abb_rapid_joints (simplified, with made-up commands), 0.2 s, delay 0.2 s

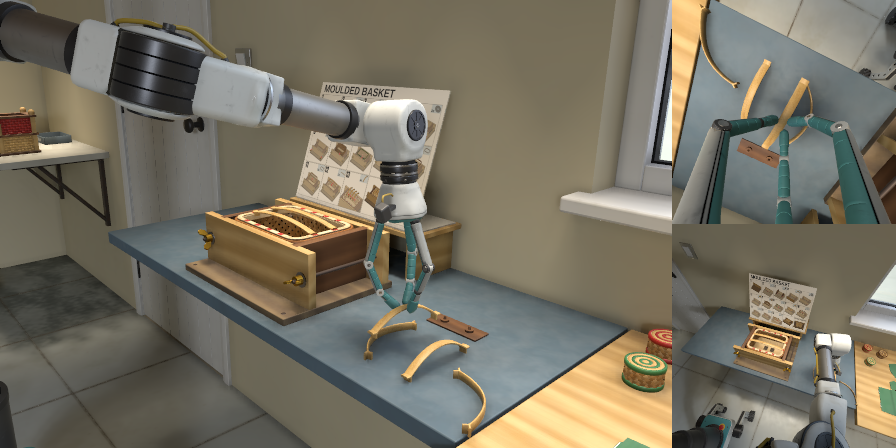R joints 55 71 -67 72 77 -77 -78, 501 -687 81, -1 -9 -100, 19 98 -9, 15, tips 0 -16 200, 10 7 199, -12 7 199. Torso joints 451. Base. Camera -231 -1215 483, 70 65 -28, 68 -73 0
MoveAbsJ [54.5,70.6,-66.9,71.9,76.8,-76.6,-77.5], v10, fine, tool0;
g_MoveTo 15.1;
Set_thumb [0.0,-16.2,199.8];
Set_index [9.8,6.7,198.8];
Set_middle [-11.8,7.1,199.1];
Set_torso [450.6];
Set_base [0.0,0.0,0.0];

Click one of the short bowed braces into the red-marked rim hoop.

MoveAbsJ [58.2,71.7,-64.5,89.1,75.1,-87.1,-63.2], v400, fine, tool0;
g_MoveTo 0.0;
Set_thumb [0.0,-10.4,198.0];
Set_index [8.6,2.3,197.8];
Set_middle [-11.2,3.3,198.6];
Set_base [0.2,-0.1,0.0];
